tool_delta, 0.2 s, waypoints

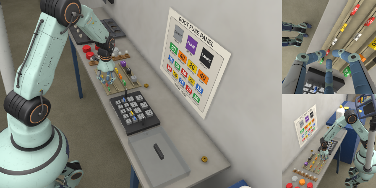R -135 821 961, 0 100 0, 90 -1 43, 20, tips 0 -18 147, 16 9 147, -15 9 147. Base. Camera 1753, 5 69 72, 100 -7 0

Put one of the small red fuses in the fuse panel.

R498499504500500502500t500500500i500500500m500500500 B500500500
